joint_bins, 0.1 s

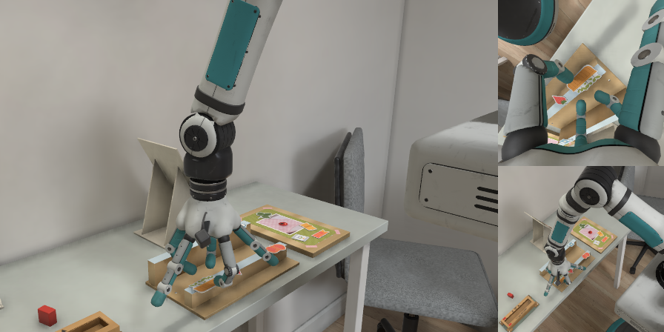R joints -18 50 109 -1 21 30, 515 150 45, 0 -1 -100, 98 -20 0, 46, tips 0 -31 132, 113 -37 129, 18 25 132, -18 25 132, -112 -36 130. Torso joints 777. Base. Camera -10 630 451, 65 -71 -28, -74 -68 2

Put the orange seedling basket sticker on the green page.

129 128 128 128 128 127 74 128 128 128 128 128 128 128 128 128 128 128 128 128 128 128 128 128 128 128
